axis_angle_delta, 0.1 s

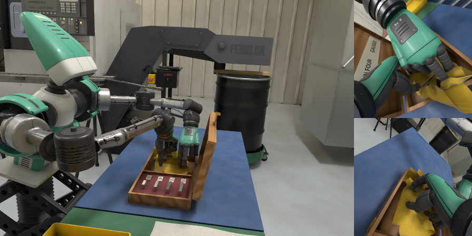R 492 33 887, 0 -1 -100, -1 100 -1, 36, tips 15 22 125, 24 73 126, 6 73 126, -10 40 66, -22 39 59. L 576 38 885, 0 -1 -100, 0 100 -1, 36, tips 15 -21 124, 24 -72 125, 7 -72 125, -10 -40 66, -21 -39 60. Base. Camera 669 -979 1344, -12 96 -27, 99 14 5

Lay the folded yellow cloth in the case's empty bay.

right position: 0.0 -1.3 2.3; rotation: 0.88 -0.48 -0.05 0.1; gripper: 3.7; thumb: 0.0 0.0 0.0; index: 0.0 0.0 0.0; middle: 0.0 0.0 -0.1; ring: 0.0 0.0 0.0; little: 0.0 0.0 -0.1
left position: 0.0 -1.3 2.4; rotation: 0.96 0.27 -0.12 0.1; gripper: 3.6; thumb: 0.0 0.0 0.0; index: 0.0 0.0 0.0; middle: 0.0 0.0 0.0; ring: 0.0 0.0 -0.1; little: 0.0 0.0 0.0
base: 0.0 0.0 0.0
